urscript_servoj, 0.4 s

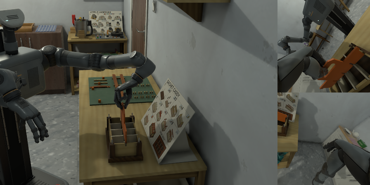R joints 25 65 5 124 62 -98 35, 535 -336 273, 0 0 -100, 100 0 0, 96, tips 17 -13 122, 29 106 123, 6 107 125, -18 107 121. L joints 79 35 -40 49 113 -109 -112, 648 120 218, 16 -32 -93, 81 58 -6, 1, tips 17 -37 123, 24 -55 125, 6 -55 125, -14 -43 56. Torso joints 541. Base. Camera 1363 -1011 879, -45 80 -40, 87 49 2
servoj([0.4355, 1.1371, 0.0816, 2.1674, 1.0834, -1.7023, 0.6157]) # right
rq_move(0) # right
set_thumb([0.017, -0.013, 0.122]) # right
set_index([0.029, 0.106, 0.123]) # right
set_middle([0.006, 0.107, 0.125]) # right
set_ring([-0.018, 0.107, 0.121]) # right
servoj([1.3779, 0.6194, -0.6900, 0.8519, 1.9713, -1.9076, -1.9533]) # left
rq_move(252) # left
set_thumb([0.017, -0.037, 0.123]) # left
set_index([0.024, -0.055, 0.125]) # left
set_middle([0.006, -0.055, 0.125]) # left
set_ring([-0.014, -0.043, 0.056]) # left
set_torso([0.541])
set_base([0.000, 0.000, 0.0000])

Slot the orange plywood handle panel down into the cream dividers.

servoj([0.4362, 1.1371, 0.0805, 2.1668, 1.0831, -1.7021, 0.6157]) # right
servoj([1.3624, 0.6153, -0.6918, 0.8548, 1.9628, -1.8974, -1.9645]) # left
rq_move(255) # left
set_thumb([0.019, -0.049, 0.119]) # left
set_index([0.023, -0.047, 0.122]) # left
set_middle([0.006, -0.050, 0.122]) # left
set_ring([-0.013, -0.043, 0.056]) # left
set_base([0.000, 0.000, 0.0003])
